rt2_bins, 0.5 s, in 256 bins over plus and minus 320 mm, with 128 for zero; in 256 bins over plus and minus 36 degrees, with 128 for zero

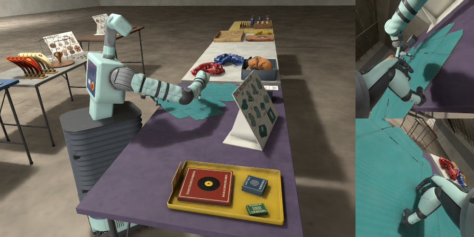R 602 -70 7, 0 0 -100, 30 95 0, 38, tips 13 5 95, 13 74 97, 5 37 63. L 367 -62 29, 31 -8 -95, -92 25 -32, 28, tips 13 -11 90, 13 -67 91, 5 -37 62. Base. Camera -257 -1576 698, 38 82 -43, 89 -45 -6

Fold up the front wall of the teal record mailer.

0 128 128 128 128 128 128 127 128 128 128 128 128 128 128 128 128 130 129 122 128 128 128 167 128 128 128 128 128 128 128 128 128 128 128 128
